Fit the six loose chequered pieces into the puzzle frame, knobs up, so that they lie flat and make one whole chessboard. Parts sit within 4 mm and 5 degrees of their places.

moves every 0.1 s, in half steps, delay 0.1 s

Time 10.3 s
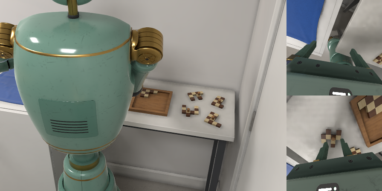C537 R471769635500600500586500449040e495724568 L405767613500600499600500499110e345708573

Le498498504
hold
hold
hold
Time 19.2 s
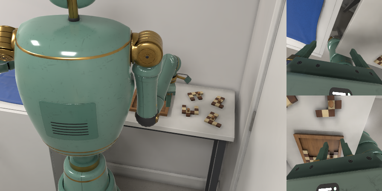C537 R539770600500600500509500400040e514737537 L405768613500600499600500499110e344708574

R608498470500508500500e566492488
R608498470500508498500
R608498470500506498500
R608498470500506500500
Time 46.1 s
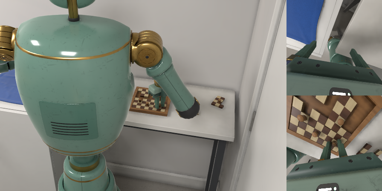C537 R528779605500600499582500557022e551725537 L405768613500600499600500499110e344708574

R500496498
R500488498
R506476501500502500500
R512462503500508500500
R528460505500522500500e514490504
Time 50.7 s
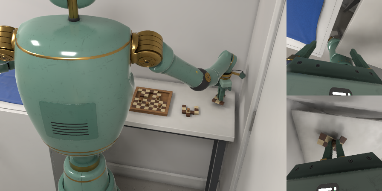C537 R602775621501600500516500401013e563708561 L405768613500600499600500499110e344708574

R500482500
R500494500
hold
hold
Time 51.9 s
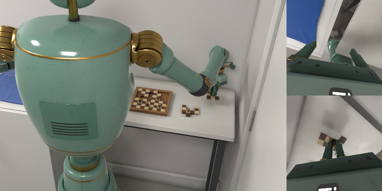C537 R591770622501600500564499423013e562711556 L405768613500600499600500499110e344708574

R447500506500424502500
R447500506500424500500
R447500508500422500500
R447500508498422500500
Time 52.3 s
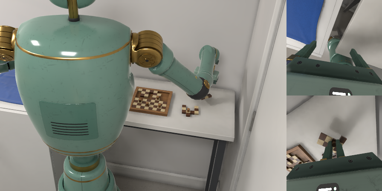C537 R580770624501600501595499470013e561713554 L405768613500600499600500499110e344708574

R447500506500424500500
R447498506500424500500
R447498506500424502500
R447500508500424502500
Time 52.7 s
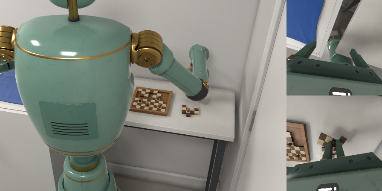C537 R569770625501600500597499526013e560714553 L405768613500600499600500499110e344708574

R447500506500424500500
R447500506500422500500
R447500506500422500500e487508509
R447500506500424500500
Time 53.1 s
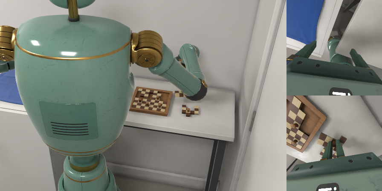C537 R559770626501600500572499569013e559715554 L405768613500600499600500499110e344708574

R445498508500424500500
R447498506498424500500
R447500506500424502500
R447500506500424502500
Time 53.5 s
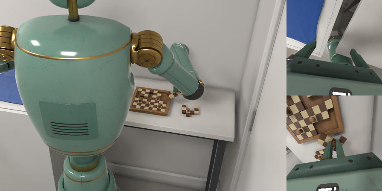C537 R547770628501600500524500597013e557716556 L405768613500600499600500499110e344708574

R449500506500426500500
R453500507500430500500
R461502506500442500500e482506512
R469506504500456502500
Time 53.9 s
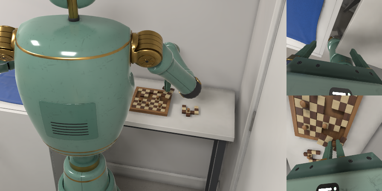C537 R536771630500600500466500594013e554717559 L405768613500600499600500499110e344708574

R482514502500472500500
R492520499500486500500
R496520500
R498514498
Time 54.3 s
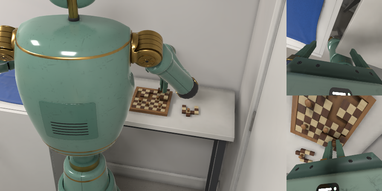C537 R532774630500600499449500586013e552718561 L405768613500600499600500499110e344708574

hold
R500500500
R502500500
hold
hold
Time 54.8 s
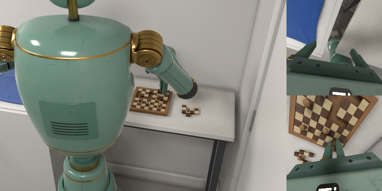C537 R532775630500600499449500586013e551718560 L405768613500600499600500499110e344708574

R500502500502498500500
R500504500
R502506500
R500506500
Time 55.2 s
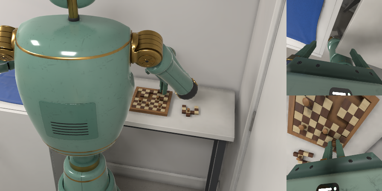C537 R532776630500600500449500586013e551718560 L405768613500600499600500499110e344708574

R500506500
R500506500500500498500
R500506500
R500500500500500500500
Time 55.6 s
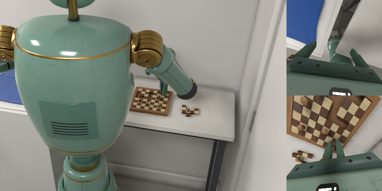C537 R532777630500600500449500586013e551719560 L405768613500600499600500499110e344708574

R502496500
hold
hold
hold
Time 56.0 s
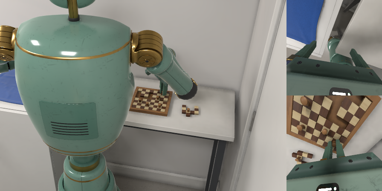C537 R532777630500600500449500586013e551719560 L405768613500600499600500499110e344708574

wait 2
R500504498
R500508498
R500510500
R502506500500500498500
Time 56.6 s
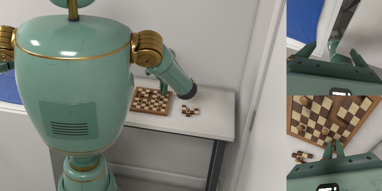C537 R532778630500600500449500586013e550719560 L405768613500600499600500499110e344708574

hold
R502502498
hold
hold
R500500500
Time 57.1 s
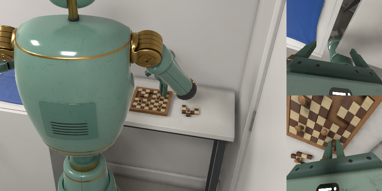C537 R532779630501600500449500586013e550719560 L405768613500600499600500499110e344708574

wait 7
R500500500500500500514
R500500500500500500509
hold
hold
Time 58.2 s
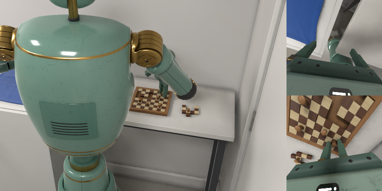C537 R532779630501600500449500586022e550719560 L405768613500600499600500499110e344708574

hold
R500494498
R500486498
R505476495
R509466491
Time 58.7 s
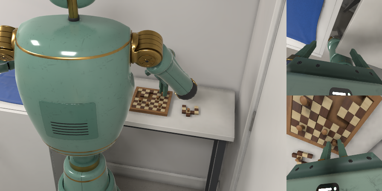C537 R532777630501600500448500586022e551719560 L405768613500600499600500499110e344708574

R523468476
R537478462500500500518
R553490446500502502500
R566496433
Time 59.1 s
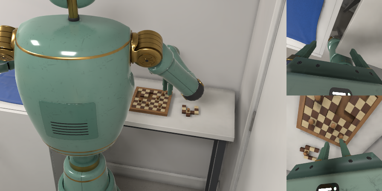C537 R538771624501600501449499586040e557716556 L405768613500600499600500499110e344708574

R575498426e553474424
R575500424498502500500e549468423
R569500429e542464430
R559500440e533466441
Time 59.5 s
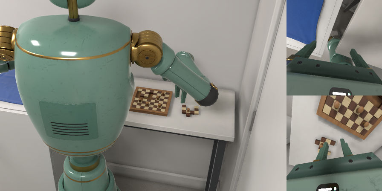C537 R554771609500600501450500587040e568711540 L405768613500600499600500499110e344708574

R543500457
R527500473500502500500
R514498487
hold
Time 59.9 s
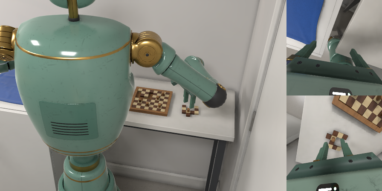C537 R561771601500600501451500587040e573705531 L405768613500600499600500499110e344708574

R500500498
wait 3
R500506500
R500516500
R500524500498500502500
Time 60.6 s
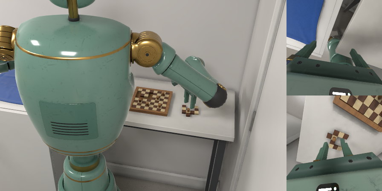C537 R562772600500600500451500587040e573705530 L405768613500600499600500499110e344708574

R500530500498500502494
R500528500500500500500
R500524498500500498494
R498516498
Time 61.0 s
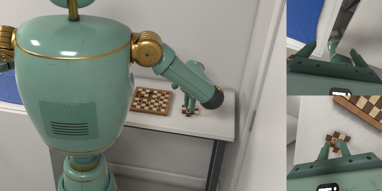C537 R562778601500600499451501587034e571708531 L405768613500600499600500499110e344708574

R500510500
hold
hold
R500500498502500500472
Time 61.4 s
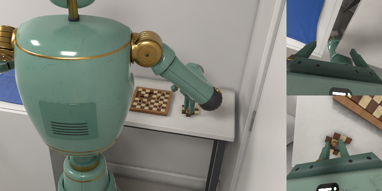C537 R562780600500600499451501587028e570709531 L405768613500600499600500499110e344708574

hold
hold
R500500500
R500498500
R500492500
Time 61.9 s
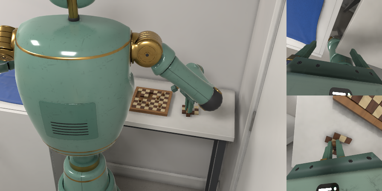C537 R562780600500600500451500587013e570709531 L405768613500600499600500499110e344708574

R500482500
R500468500
R500458500e514482500
R500460500e512484499
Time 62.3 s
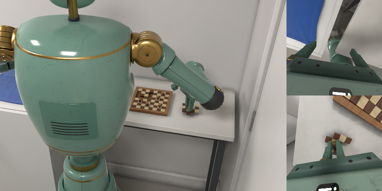C537 R562778600500600500451500587013e572707530 L405768613500600499600500499110e344708574

R498468498
R498482498
hold
hold
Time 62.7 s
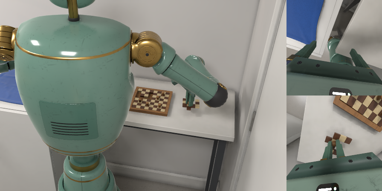C537 R562770600500600500451500587013e574704530 L405768613500600499600500499110e344708574

hold
R492500503
R481498508
R462498516500502500500
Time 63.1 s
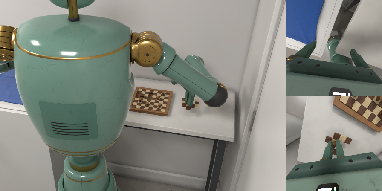C537 R561770601500600500451500587013e574704530 L405768613500600499600500499110e344708574

R445498524
R426500532500504500500
R411500538e460542550
R403500541500504500500e451544555
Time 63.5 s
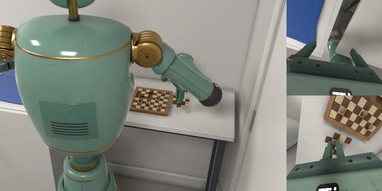C537 R548770606500600500453500588013e570708536 L405768613500600499600500499110e344708574

R403500541500506500500e447540558
R403500541e443534560
R403500539500504502500e441532558
R405498539500504502500e439528557
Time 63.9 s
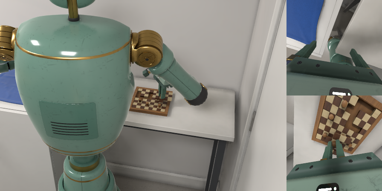C537 R527770615500600499456501590013e559717548 L405768613500600499600500499110e344708574

R411500538500504500500e437522553
R424504531502504500500
R441510523
R464518514500502500500
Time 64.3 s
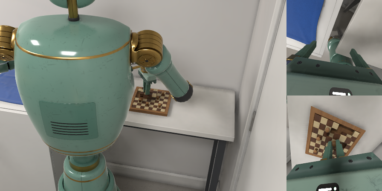C537 R510771623500600500459500591013e547721559 L405768613500600499600500499110e344708574

R481522508
R494520503
R496514500
R500506498502500500500
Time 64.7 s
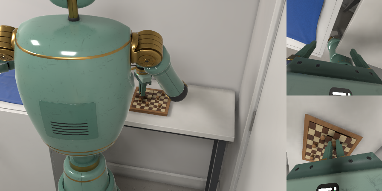C537 R506775624500600499459501591013e542723562 L405768613500600499600500499110e344708574

hold
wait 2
R500500500
R500500502500502500500
R500502504
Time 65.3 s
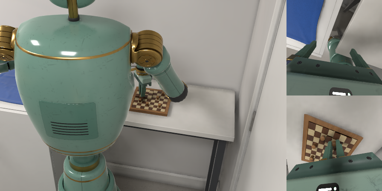C537 R506776624500600500459500591013e542723561 L405768613500600499600500499110e344708574

hold
R500504500
R500506500
R500508498
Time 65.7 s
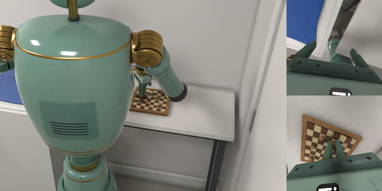C537 R506776625500600500460500592013e541723562 L405768613500600499600500499110e344708574

R500508500
R500506500
R500504500
hold
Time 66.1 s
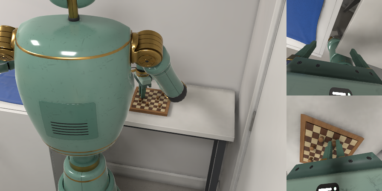C537 R506778625500600500460500592013e541724562 L405768613500600499600500499110e344708574

hold
hold
R500500500500500500515
R500500500500500500509
hold
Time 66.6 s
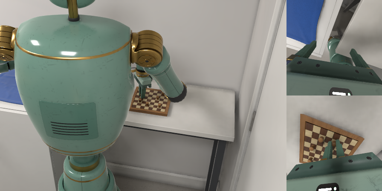C537 R506778625500600500460500592021e541724562 L405768613500600499600500499110e344708574

hold
R500496498
R500488498
R504474498
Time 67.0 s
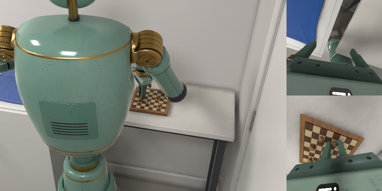C537 R506778625500600500460500592022e541724562 L405768613500600499600500499110e344708574

R510456497
R527442491
R548434485
R571436480500500500540e558472483
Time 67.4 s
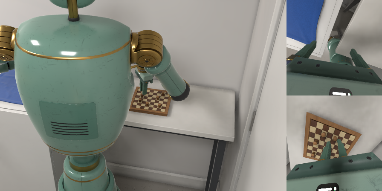C537 R507772625500600500460500592022e545721562 L405768613500600499600500499110e344708574

R587448476498500502540e566470469
R592466474498500502540e563468463
R585484478e551472462
R566492484e536482470
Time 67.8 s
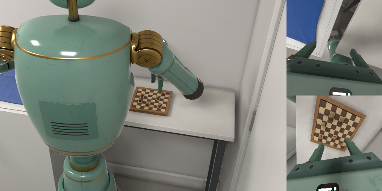C537 R525759620499600500460500592070e558715556 L405768613500600499600500499110e344708574

R544498487
R523500493500500498500
hold
hold
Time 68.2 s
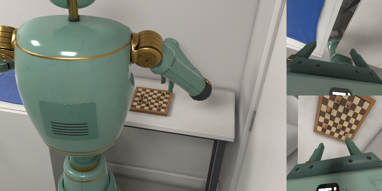C537 R535759617499600500460500592070e563712551 L405768613500600499600500499110e344708574

hold
hold
hold
hold
